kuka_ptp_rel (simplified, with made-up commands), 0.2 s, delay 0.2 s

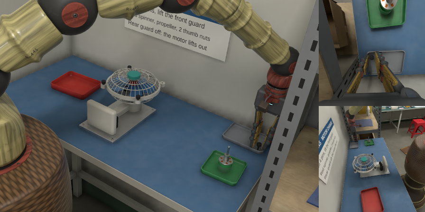R joints 23 55 16 55 0 54 -34, 741 -295 840, -1 1 -100, -20 98 1, 22. Torso joints 244. Base. Camera -216 -705 1565, 63 56 -54, 70 -71 9

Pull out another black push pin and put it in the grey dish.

PTP_REL {A1 -0.54, A2 -3.14, A3 0.64, A4 2.53, A5 0.03, A6 0.04, A7 1.02}
